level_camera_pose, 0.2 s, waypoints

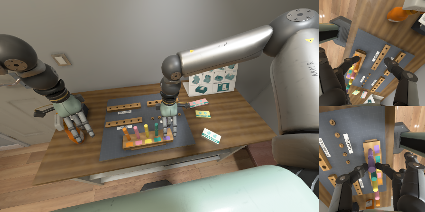R 41 511 315, 0 100 -5, 12 -5 -99, 13, tips 0 -17 144, 23 82 144, 0 14 146, -23 78 145. L -334 431 270, 1 100 0, -51 0 86, 59, tips 0 39 145, 23 -103 129, 0 -38 146, -23 -102 129. Base. Camera 713, 0 78 63, 100 0 0
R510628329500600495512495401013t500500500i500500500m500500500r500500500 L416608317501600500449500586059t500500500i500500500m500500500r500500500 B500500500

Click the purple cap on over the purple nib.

R510631329500600495512495401000t500513495m500480491r500501500 L416608317501600500449500586060
